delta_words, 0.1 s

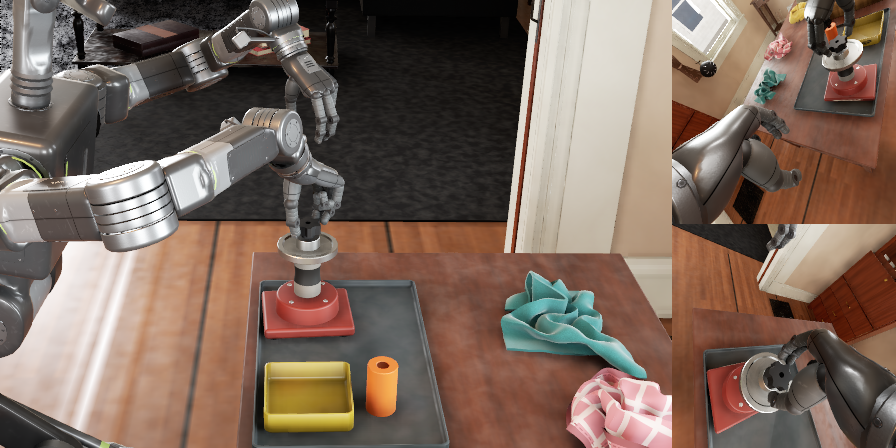R -29 754 1464, 0 100 0, 61 0 79, 49, tips 14 15 124, 24 79 126, 6 78 125, -10 40 62, -21 39 55. L -37 705 1743, -1 100 0, -74 0 68, 56, tips 15 -11 124, 24 -82 126, 7 -82 125, -10 -40 66, -21 -39 59. Base. Camera 945, 1 46 89, 100 -2 0

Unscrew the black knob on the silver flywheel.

R near 1 cw 10 open 1t500500500i499500500m500500500r500500502l500500502 L right 0 open 1t500500500i500500500m500500500r500500500l500500500
